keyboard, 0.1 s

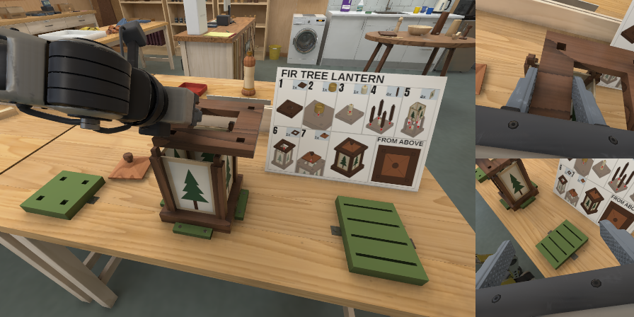R 415 89 164, -59 57 57, 70 0 72, 110. L -104 190 364, 16 58 80, 98 0 -19, 44. Base. Camera 439, 0 64 77, 100 0 0

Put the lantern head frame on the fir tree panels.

L> a1 x10
